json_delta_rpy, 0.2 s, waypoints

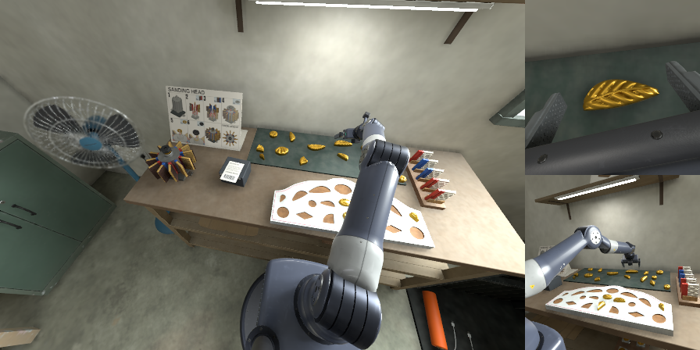R 849 -142 74, 65 13 -75, 20 -98 0, 110. Base. Camera 17 168 707, 60 12 -79, 19 -98 0

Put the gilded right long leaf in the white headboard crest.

{"arm": {"position": {"x": 3.9, "y": 0.6, "z": -10.1}, "rotation": {"roll": 0.0, "pitch": -0.3, "yaw": -0.1}}}
